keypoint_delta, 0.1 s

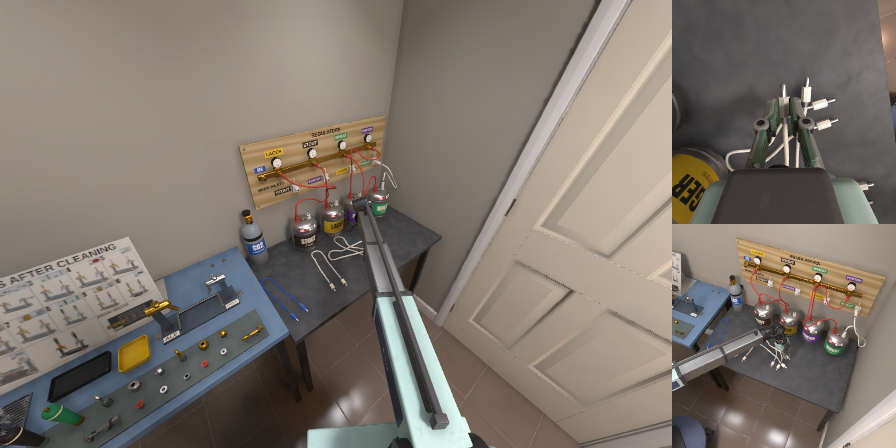R 186 783 883, 31 94 10, 31 0 -95, 15. Head -4 38. Camera 865, 0 62 79, 100 0 0

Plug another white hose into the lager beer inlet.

R488457491515491512515490546 E499500
